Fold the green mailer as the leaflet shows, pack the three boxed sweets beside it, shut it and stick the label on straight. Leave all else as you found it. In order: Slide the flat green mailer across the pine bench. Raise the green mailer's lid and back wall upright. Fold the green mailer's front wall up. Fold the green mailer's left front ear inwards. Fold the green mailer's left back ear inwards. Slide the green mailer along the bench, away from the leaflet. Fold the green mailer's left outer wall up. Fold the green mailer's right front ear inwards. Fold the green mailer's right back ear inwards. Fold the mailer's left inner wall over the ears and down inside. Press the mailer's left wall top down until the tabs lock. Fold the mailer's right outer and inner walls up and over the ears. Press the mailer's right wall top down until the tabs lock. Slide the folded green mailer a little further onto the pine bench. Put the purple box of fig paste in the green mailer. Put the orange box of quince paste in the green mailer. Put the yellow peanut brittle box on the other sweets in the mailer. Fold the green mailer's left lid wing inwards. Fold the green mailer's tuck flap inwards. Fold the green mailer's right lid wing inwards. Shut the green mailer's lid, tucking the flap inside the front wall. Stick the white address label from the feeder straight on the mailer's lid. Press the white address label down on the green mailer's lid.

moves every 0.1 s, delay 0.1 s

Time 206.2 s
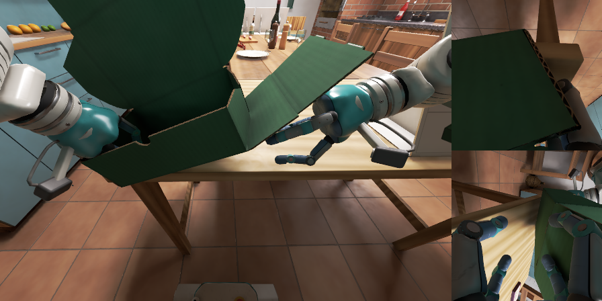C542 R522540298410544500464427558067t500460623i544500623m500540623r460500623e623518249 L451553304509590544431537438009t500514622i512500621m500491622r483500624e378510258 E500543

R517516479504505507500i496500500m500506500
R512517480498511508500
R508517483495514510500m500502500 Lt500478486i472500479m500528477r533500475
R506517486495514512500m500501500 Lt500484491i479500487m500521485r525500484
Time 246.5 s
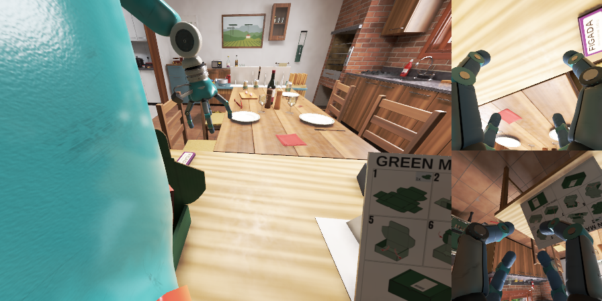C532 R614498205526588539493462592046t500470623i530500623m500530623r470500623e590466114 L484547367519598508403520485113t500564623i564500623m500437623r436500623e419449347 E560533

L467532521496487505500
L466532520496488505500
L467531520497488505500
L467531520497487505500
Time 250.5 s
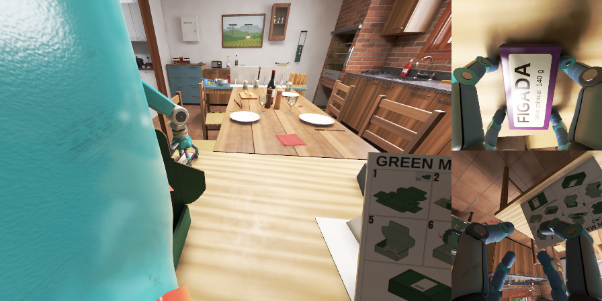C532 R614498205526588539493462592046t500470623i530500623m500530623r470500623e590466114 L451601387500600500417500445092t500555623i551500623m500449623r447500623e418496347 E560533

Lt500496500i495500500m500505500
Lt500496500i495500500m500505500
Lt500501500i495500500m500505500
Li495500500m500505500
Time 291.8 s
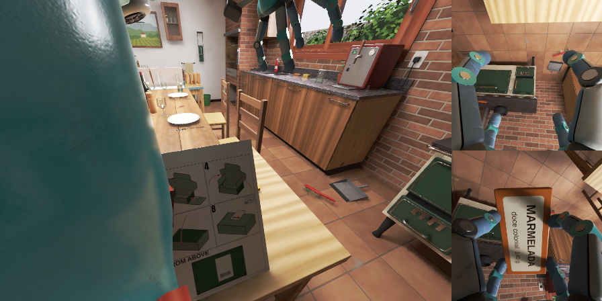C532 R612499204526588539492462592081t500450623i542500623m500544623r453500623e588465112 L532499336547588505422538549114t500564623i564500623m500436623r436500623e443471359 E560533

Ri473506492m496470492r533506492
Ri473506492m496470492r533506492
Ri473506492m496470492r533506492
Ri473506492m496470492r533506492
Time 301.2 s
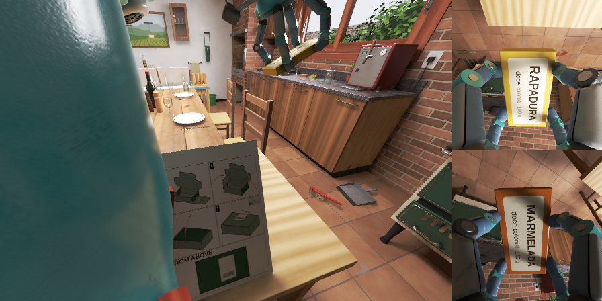C532 R612499204526588539492461592081t500450624i542500622m500544623r453500623e589465112 L532499337547588506422538549075t500545623i543500623m500457623r455500623e442471359 E560533

Rt499514499i477509494m493470492r533509492
Rt499514499i477509494m493470492r533509492 Li470501491r531501492
Rt499514499i477509494m493470492r533509492 Li470501491r531501492
Rt499514499i477509494m493470492r533509492 Li470501491r531501492
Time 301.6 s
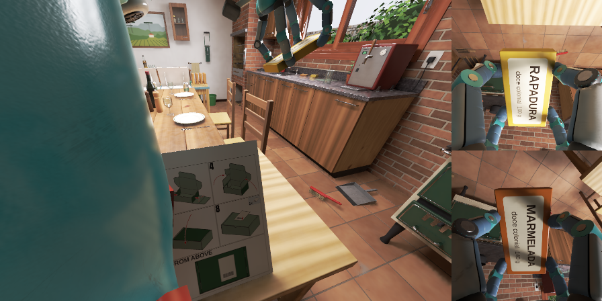C532 R612499204526588539492461592081t500450624i542500622m500544623r453500623e589465112 L532499337547588505422539549075t500545623i543500623m500457623r455500623e442471359 E560533

Rt499514499i477509494m492470492r533509492 Li470501491r531501492
Rt499514499i477509495m492470492r533509492 L499499499i470501491r531501492
Rt499514499i477509495m492470492r533509492 L499499499i470502491r531502492
Rt499514499i477509495m492470492r533509492 Li470502491r531502492
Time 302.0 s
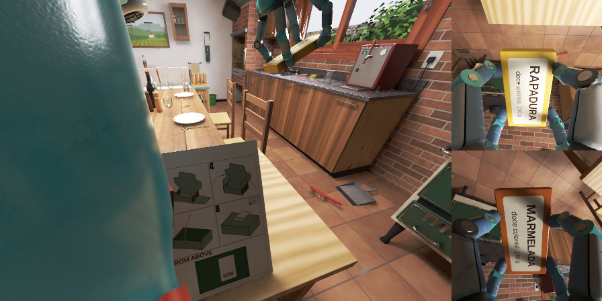C532 R612499204526588539492461592081t500450624i542500622m500544623r453500623e588465112 L532499337547588505422539549075t500545623i543500623m500457623r455500623e442471359 E560533

Rt499513499i477509494m492470492r533509492 Li470502491r531502492
R499498500t499513499i477509494m492470492r533509492 L499499500i470502491r531502492 B499499500
Rt499513499i477509494m492470492r533509492 Li470502491r531502492 B494499500
Rt499513499i477509494m492470492r533509492 Li470502491r531502492 B487499500
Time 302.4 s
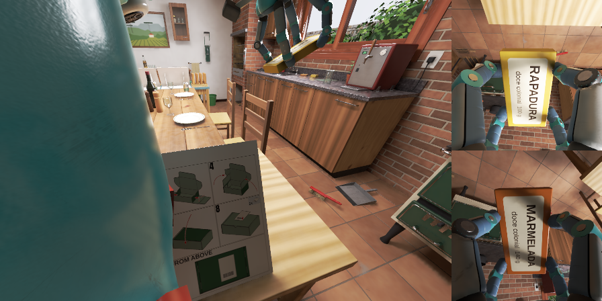C532 R612499204526588539492461592081t500450624i542500622m500544623r453500623e588465112 L532499337547588505422539549075t500545623i543500623m500457623r455500623e442471359 E560533

Rt499513499i477509494m492470492r533509492 Li470502491r531502492 B479500496
R496497498t499513499i477509494m492470492r533509492 Li470502491r531502492 B472500494
Rt499513499i477509495m492470492r533509492 Li470502491r531502492 B465501493
Rt499513499i477509495m492470492r533509492 L499498500i470502491r531502492 B458501493
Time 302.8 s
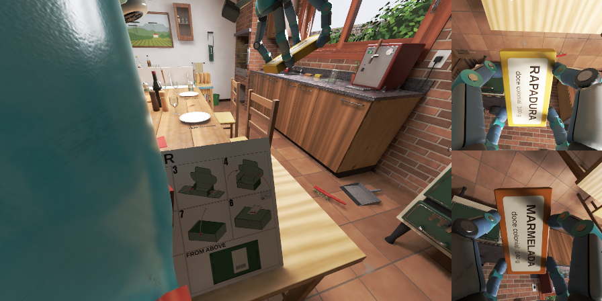C532 R612499204526588539492462592081t500450624i542500622m500544623r453500623e589465112 L532499337547588505422539549075t500545623i543500623m500457623r455500623e442471359 E560533

Rt499513499i478509495m492470492r533509492 Li470502491r531502492 B451501493
Rt499513499i478509494m492470492r533509492 Li470502491r531502492 B445502494
Rt499513499i478509495m492470492r533509492 Li470502491r531502492 B441502495
Rt499513499i478509495m492470492r533509492 Li470502491r531502492 B437502496
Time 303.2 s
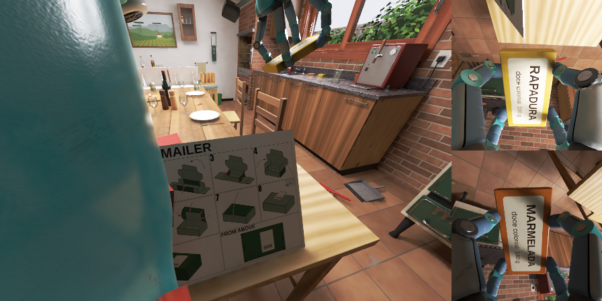C532 R612499204526588539492462592081t500450624i542500622m500544623r453500623e588465112 L532499337547588505422539549075t500545623i543500623m500457623r455500623e441471359 E560533

Rt499513499i478509495m492470492r533509492 Li470502491r531502492 B433502497
Rt499513499i478509495m492470492r533509492 Li470502491r531502492 B431502499
Rt499513499i478509495m492470492r533509492 Li470502491r531502492 B431502500
Rt499513499i478509495m492470492r533509492 Li470502491r531502492 B430502501
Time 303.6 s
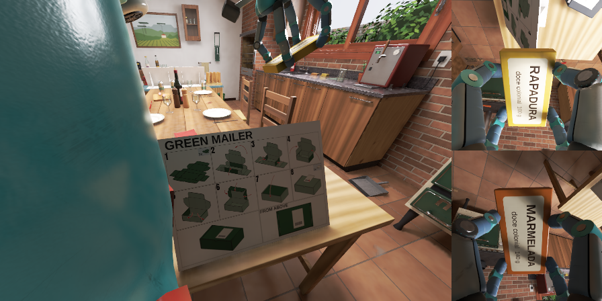C532 R612499204526588539492461592081t500450624i542500622m500544623r453500623e585465111 L532499337547588505422539549075t500545623i543500623m500457623r455500623e439471357 E560533

Rt499513499i478509495m492470492r533509492 Li470502491r531502492 B430502502
Rt499513499i478509495m492470492r533509492 Li470502491r531502492 B433502503
Rt499513499i478509495m492470492r533509492 Li470502491r531502492 B436501504
Rt499513499i478509495m492470492r533509492 Li470503491r531503492 B438501504
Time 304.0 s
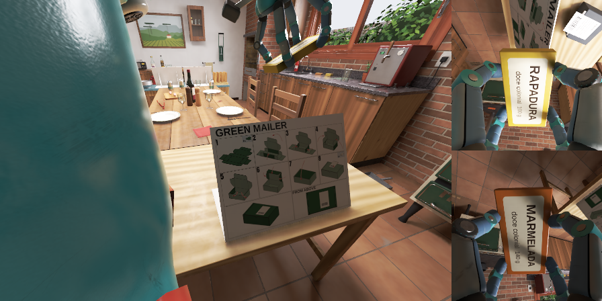C532 R612499204526588539492461592081t500450624i542500622m500544623r453500623e589465113 L532499337547588505422539549075t500545623i543500623m500457623r455500623e442471359 E560533

Rt499513499i478509495m492470492r533509492 Li470503491r531503492 B443501505
Rt499513499i478509495m492470492r533509492 Li470503491r531503492 B449501505
Rt499513499i478510495m492470492r533509492 Li470503491r531503492 B454501506
Rt499513499i478510495m492470492r533509492 Li470503491r531503492 B460500506
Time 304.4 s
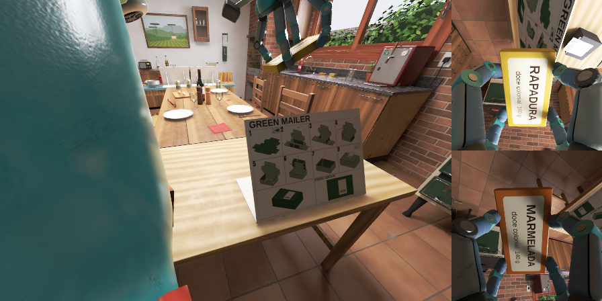C532 R612499204526588539492461592081t500450624i542500622m500544623r453500623e589465113 L532499337547588506422539549075t500545623i543500623m500457623r455500623e442471359 E560533

Rt499513499i478510495m492470492r533509492 Li470503491r531503492 B468500506
Rt499513499i478510495m492470492r533509492 Li470503491r531503492 B476500505
Rt499513499i478510495m491470492r533509492 Li470503491r531503492 B483500505
Rt499513499i478510495m491470492r533509492 Li470503491r531503492 B491500505
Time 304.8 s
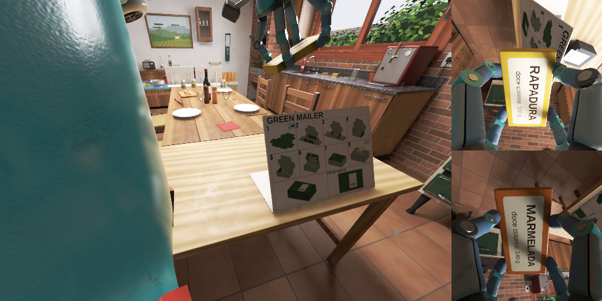C532 R612499204526588539492461592081t500450624i542500622m500544623r453500623e589465113 L532499337547588506422539549075t500545623i543500623m500457623r455500623e442471359 E560533

Rt499513499i478510495m491470492r533509492 Li470503491r531503492 B497500506
Rt499513499i478510495m491470492r533509492 Li470503491r531503492 B496501511
Rt499513499i478510495m491470492r533509492 Li470503491r531503492 B491501520
R496497498t499513499i478510495m491470492r533509492 Li470503491r531503492 B486501531
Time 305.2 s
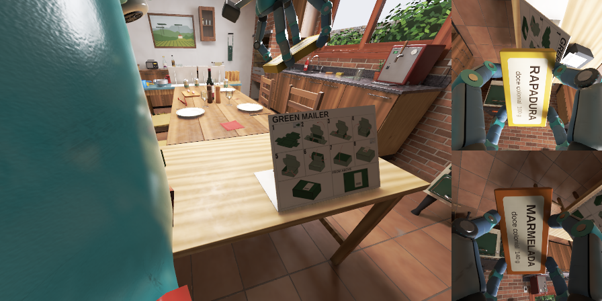C532 R612499204526588539492462592081t500450623i542500622m500544623r453500623e588465112 L532499337547588505422538549075t500545623i543500623m500457623r455500623e441471358 E560533

Rt499513499i478510495m491470492r533509492 L495497498i470503491r531503492 B481501542
Rt499513499i478510495m491470492r533509492 Li470503491r531503492 B477502554
R500499501t499513499i478510495m491470492r533509492 Li470503491r531503492 B473502566
Rt499513499i478510495m491470492r533509492 Li470503491r531503492 B469502579
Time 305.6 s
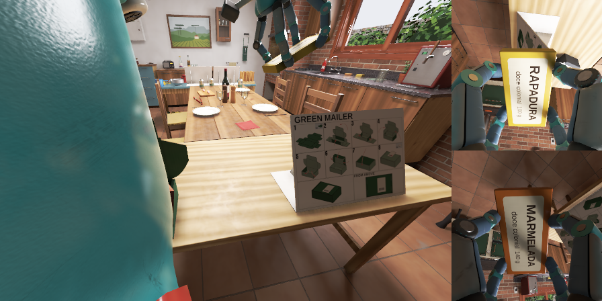C532 R612499204526588539492461592081t500450623i542500622m500544623r453500623e589465113 L531499337547588505422539549075t500545623i543500623m500457623r455500623e441471359 E560533

R498498500t499513499i478510495m491470492r533509492 L498498500i470503491r531503492 B466503590
R498498500t499513499i478510495m491470492r533509492 L497498500i470503491r531503492 B464503598
Rt499513499i478510495m491470492r533509492 Li470503491r531503492 B463504604
Rt499513499i478510495m491470492r533509492 Li470503491r531504492 B463505608
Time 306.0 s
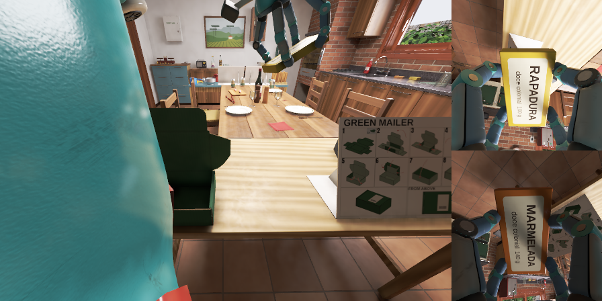C532 R612499205526588539492461592081t500450623i542500622m500544623r453500623e589466113 L531499337547588505422539549075t500545623i543500623m500457623r455500623e441471359 E560533

R500498500500499500500t499513499i478510495m491470492r533509492 Li470504491r531504492 B462506609
Rt499513499i478510495m491470492r533509492 Li470504491r531504492 B462507608
Rt499513499i478510495m491470492r533509492 Li470504491r531504492 B463508606
Rt499513499i478510495m491470492r533509492 Li470504491r531504492 B465510604
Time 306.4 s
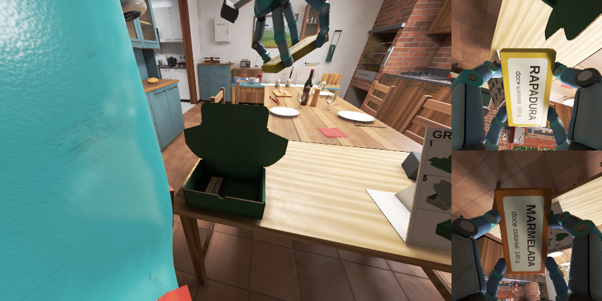C532 R612499205526588539491462592081t500450623i542500622m500544623r453500623e590466113 L531499337547588505422539549075t500545623i543500623m500457623r455500623e441470359 E560533

Rt499513499i478510495m491470492r533509492 Li470504491r531504492 B466510601
Rt499513499i478510495m491470492r533509492 Li470504491r531504492 B468511595
R500499499t499513499i478510495m491470492r533509492 Li470504491r531504492 B472513587
Rt499513499i478510495m491470492r533509492 Li469504491r531504492 B475514579
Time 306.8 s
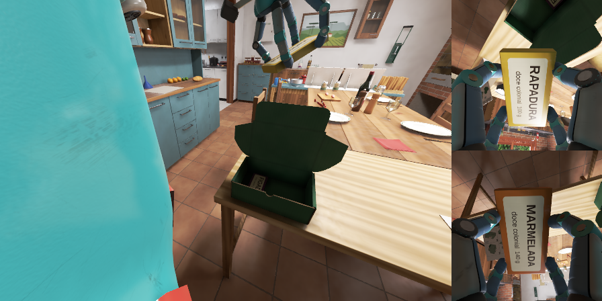C532 R612499205526588539491462592081t500450623i542500622m500544623r453500623e590466113 L531499337547588505422539549075t500545623i543500623m500457623r455500623e441471359 E560533

R501499500t499513499i478510495m491470492r533509492 Li469504491r531504492 B478515572
Rt499513499i479510495m491470492r533509492 Li470504491r531504492 B482516564
Rt499513499i479510495m491470492r533509492 Li470504491r531504492 B487517553
Rt499513499i479510495m490470492r533509492 L501499500i470504491r531504492 B492518540
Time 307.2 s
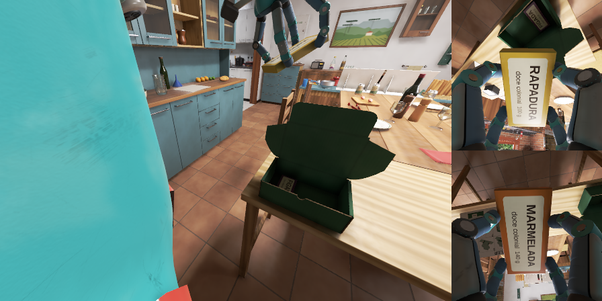C532 R612499205526588539491462592081t500450623i542500622m500544623r453500623e590466113 L531499337547588505422539549075t500545623i543500623m500457623r455500623e441471359 E560533

R501499500500501500500t499513499i479510495m490470492r533509492 Li469504491r531504492
Rt499513499i479510495m490470492r533509492 L502499500i469504491m500529492r531504492
Rt499513499i479510495m490470492r533509492 L501498498i470504491r531504492
Rt499513499i479510495m490470492r533509492 Li470504491r531504492
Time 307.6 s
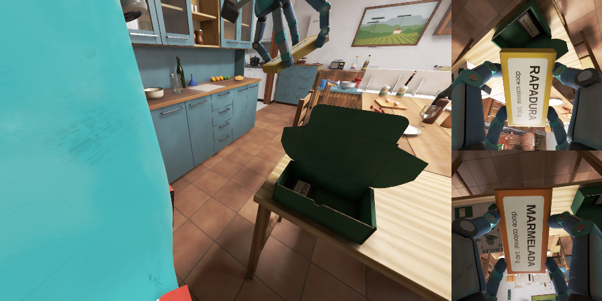C532 R612499204526588539492462592081t500450623i542500622m500544623r453500623e589465112 L531499337547588505422539549075t500545623i543500623m500457623r455500623e441471358 E560533

Rt499513499i479510495m490470492r533509492 Lt500479496i470504491r531504492
Rt499513499i479510495m490470492r533509492 Li469504491r531504492
R500499499t499513499i479510495m490470492r533509492 Li469504491r531504492
Rt499513499i479510495m490470492r533509492 Li469504490r531504492
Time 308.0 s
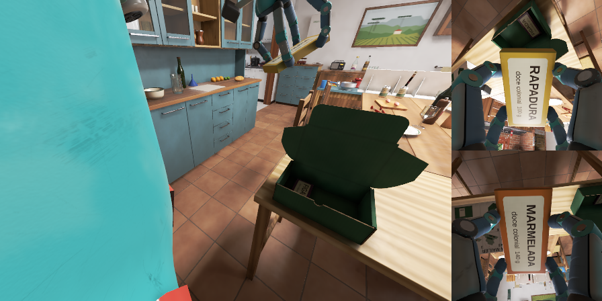C532 R612499204526588539492461592081t500450623i542500622m500544623r453500623e589465113 L532499337547588505422539549075t500545623i543500623m500457623r455500623e442471359 E560533

Rt499513499i479510495m490470492r533509492 Li469504490r531504492
Rt499513499i479510495m490470492r533509492 Li469504491r531504492
Rt499513499i479510495m490470492r533509492 Li470504491r531504492 B502500504
Rt499513499i479510495m490470492r533509492 Li470504491r531504492 B510500515
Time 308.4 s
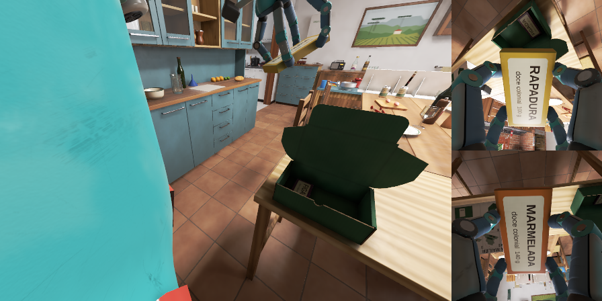C532 R612499204526588539492461592081t500450623i542500622m500544623r453500623e589465113 L532499337547588505422539549075t500545623i543500623m500457623r455500623e442471359 E560533

Rt499513499i479510495m490470492r533509492 Li470504491r531504492 B517501532
Rt499513499i479510495m490470492r533509492 L500500503i470504491r531504492 B524501543
R500498502t499513499i479510495m490470492r533509492 Li470504491r531504492 B532502546
Rt499513499i479510495m490470492r533509492 Li470504491r531504492 B538503551
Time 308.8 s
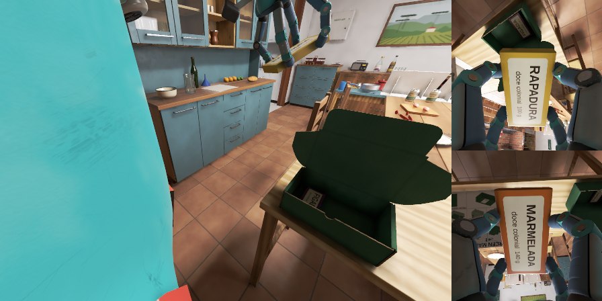C532 R612499204526588539492461592081t500450623i542500622m500544623r453500623e589465112 L531499337547588505422539549075t500545623i543500623m500457623r455500623e441471359 E560533

Rt499513499i479510495m490470492r533509492 Li470504491r531504492 B540504555
R500499502t499513499i479510495m490470492r533509492 Li470504491r531504492 B540504556
Rt499513499i479510495m490470492r533509492 Li470504491r531504492 B537506547
Rt499513499i479510495m490470492r533509492 Li470504491r531504492 B530507531
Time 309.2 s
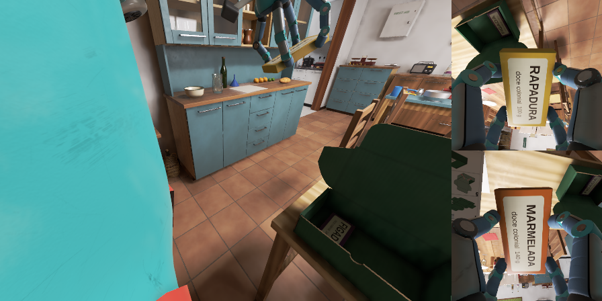C532 R612499204526588539492461592081t500450623i542500622m500544623r453500623e593465116 L531499337547588505422539549075t500545623i543500623m500457623r455500623e440471358 E560533

Rt499513499i479510495m490470492r533509492 Li470504491r531504492 B522509515
R498498497t499513499i479510495m490470492r533509492 L499498499i470504491r531505492 B512510499
Rt499513499i479510495m490470492r533509492 Li470504491r531505492
Rt499513499i479510495m490470492r533509492 Li470504491r531505492
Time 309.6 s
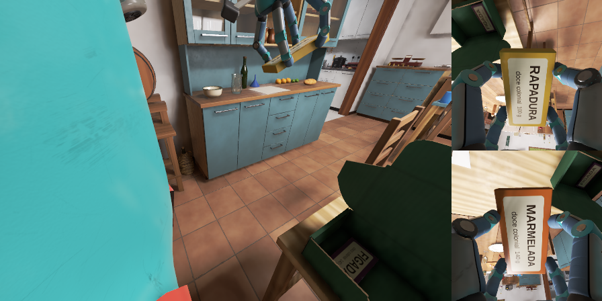C532 R612499204526588539492462592081t500450623i542500622m500544623r453500623e587465111 L532499337547588505422539549075t500545623i543500623m500457623r455500623e441471358 E560533

Rt499513499i479510495m490470492r533509492 Li470504491r531505492
Rt499513499i479510495m490470492r533509492 Li470505491r531505492
Rt499513499i479510495m490470492r533509492 Li470505491r531505492
Rt499513499i479510495m490470491r533509491 Li470505491r531505492
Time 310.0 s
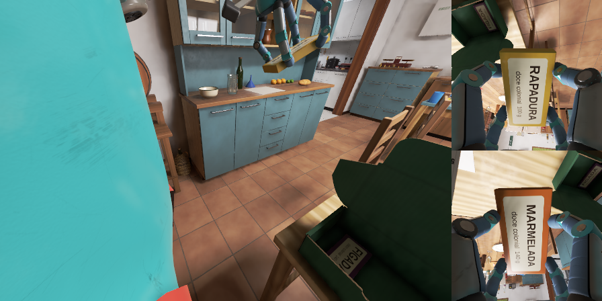C532 R612499204526588539492461592081t500450623i542500622m500544623r453500623e589465112 L532499337547588505422539549075t500545623i543500623m500457623r455500623e441471359 E560533

Rt499513499i479510495m490470491r533509491 Li470505491r531505492
Rt499513499i479510495m490470492r533509492 Li470505491r531505492
Rt499513499i479510495m490470492r533509492 Li470505491m500528493r531505492
Rt499513499i479510495m490470492r533509492 Li470505491r531505492
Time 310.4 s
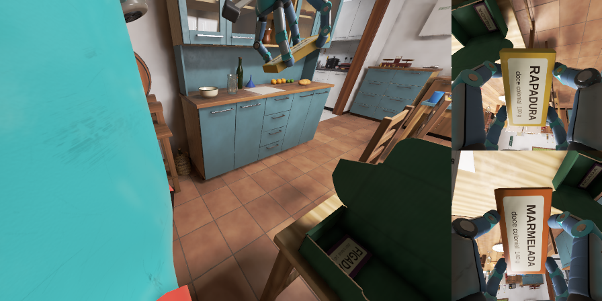C532 R612499204526588539492461592081t500450623i542500622m500544623r453500623e589465113 L532499337547588505422539549075t500545623i543500623m500457623r455500623e442471359 E560533

R499500499t499513499i479510495m490470492r533509492 L499500499i470505491r531505492 B500500500
R499506499t499513499i479510495m490470492r533509492e501511501 L499506499i470505491r531505492e500508501
R499514500t499513499i479510495m490470492r533509492e501520501 L499514500i470505491r531505492e500515500
R500521500t499513499i479510495m490470492r533509492e501525501 L500521500i470505491r531505492e499521500
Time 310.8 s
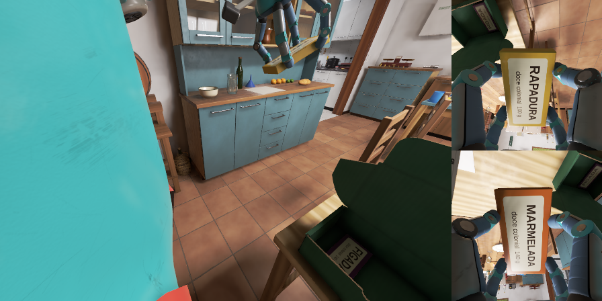C532 R612500204526588539492461592081t500450623i542500622m500544623r453500623e589466113 L532500337547588505422539549075t500545623i543500623m500457623r455500623e442471359 E560533

R500524500t499513499i479510495m490470492r533509492e501527501 L500525500i470505491r531505492e499523500
R499523499t499513499i479510495m490470492r533509492e501526500 L499523500i470505491r531505492e500523501
R498518499t499513499i479510495m490470492r533509492e500521500 L498518500i470505491r531505492e500519500
R499517499t499513499i479510495m490470492r533509492e501521500 L499517499i470505491r531505492e500519501
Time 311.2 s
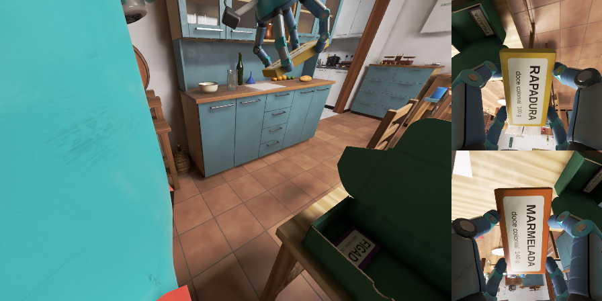C532 R612501204526588539492461592081t500450623i542500622m500544623r453500623e589468113 L532501337547588505422539549075t500545623i543500623m500457623r455500623e441472359 E560533

R499516500t499513499i479510495m490470492r533509492e501520501 L499516499i470505491r531505492e500517500
R500513500t499513499i479510495m490470492r533509492e501517501 L499513500i470505491r531505492e500514500
R499506499t499513499i479510495m490470492r533509492e501514501 L499506500i470505491r531505492e502512501
R499500499t499513499i479510495m490470492r533509492 Li470505491r531505492e500506501
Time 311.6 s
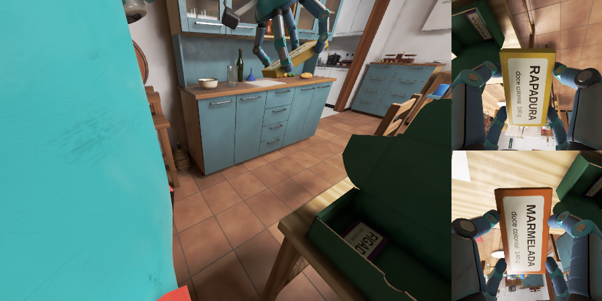C532 R612501204526588539492462592081t500450623i542500622m500544623r453500623e589469113 L532501337547588505422539549075t500545623i543500623m500457623r455500623e441471359 E560533

Rt499513499i479510495m490470492r533509492 Li470505491r531505492
Rt499513499i479510495m490470492r533509492 Li470505491r531505492
Rt499513499i479510495m490470492r533509492 Li470505491r531505492
Rt499513499i479510495m490470492r533509492 Li470505491r531505492
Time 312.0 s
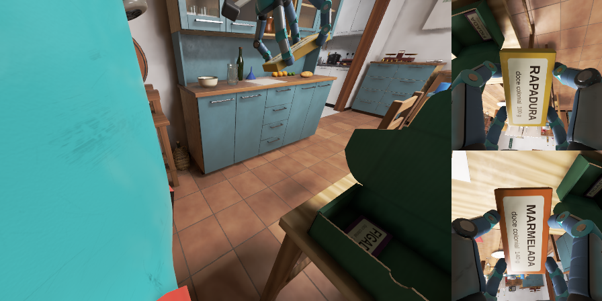C532 R612499204526588539492461592081t500450623i542500622m500544623r453500623e590468113 L532499337547588505422539549075t500545623i543500623m500457623r455500623e441470359 E560533

Rt499513499i479510495m490470492r533509492 Lt500478496i470505491r531505492 E489500
Rt499513499i479510495m490470492r533509492 Li470505491r531505492 E464500
Rt499513499i479510495m490470492r533509492 Li470505491r531505492 E431499
Rt499513499i479510495m490470492r533509492 Lt500479496i470505491r531505492 E399498
